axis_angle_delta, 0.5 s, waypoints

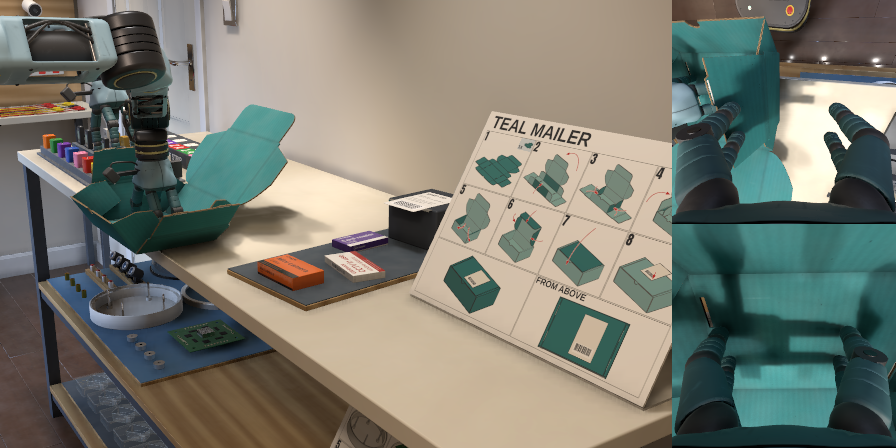R 438 85 834, 1 0 -100, -9 100 0, 112, tips 19 -66 132, 19 66 131, -19 66 131, -19 -66 132. L 418 272 957, 2 -21 -98, -10 97 -21, 93, tips 19 55 131, 19 -54 132, -19 -54 132, -19 56 131. Base. Camera 19 -1390 1275, 46 85 -28, 88 -48 -1

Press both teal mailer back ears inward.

right position: -0.1 0.0 -1.1; rotation: 0.26 0.64 0.73 0.7; gripper: 10.1; thumb: 0.0 0.6 0.2; index: 0.0 -1.0 0.3; middle: 0.0 -0.5 0.2; ring: 0.0 0.9 0.2
left position: 2.0 0.2 3.6; rotation: 0.78 0.26 -0.57 4.2; gripper: 5.5; thumb: 0.0 -2.1 0.0; index: 0.0 1.9 0.0; middle: 0.0 1.9 0.0; ring: 0.0 -2.0 0.0
base: 0.0 0.0 0.0
